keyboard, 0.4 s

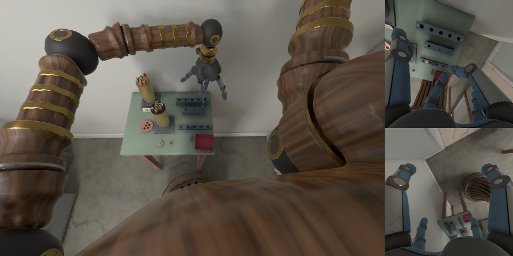R 666 401 283, 0 100 0, -93 0 -37, 195, tips 0 -110 179, 109 0 179, 0 109 179, -109 0 179. L 60 595 502, -1 100 -2, 46 3 89, 7, tips 0 13 178, 128 0 172, 0 -14 179, -116 0 177. Base. Camera 828, 0 91 42, 100 0 0

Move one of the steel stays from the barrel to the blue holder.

L> a1 f4 x7
